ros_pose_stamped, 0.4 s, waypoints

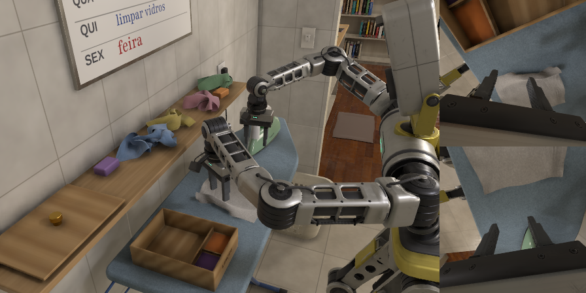R 504 -186 1009, 0 0 -100, 100 4 0, 56. L 532 133 1005, -2 -4 -100, 79 -61 1, 56. Base. Camera 236 941 1653, 30 -81 -50, -94 -33 -2
right_pose: {position: {x: 0.5040, y: -0.1856, z: 1.0094}, orientation: {x: 0.694, y: 0.720, z: -0.001, w: 0.001}}
right_gripper: {position: 0.0555}
left_pose: {position: {x: 0.5320, y: 0.1328, z: 1.0053}, orientation: {x: 0.897, y: 0.441, z: -0.019, w: 0.013}}
left_gripper: {position: 0.0559}
base: {forward: 0.0000, left: 0.0000, turn_left: 0.000}

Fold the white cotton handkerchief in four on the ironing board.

right_pose: {position: {x: 0.4997, y: -0.1808, z: 1.0068}, orientation: {x: 0.794, y: 0.608, z: -0.001, w: 0.001}}
left_pose: {position: {x: 0.5306, y: 0.1322, z: 1.0023}, orientation: {x: 0.879, y: 0.476, z: -0.031, w: 0.019}}
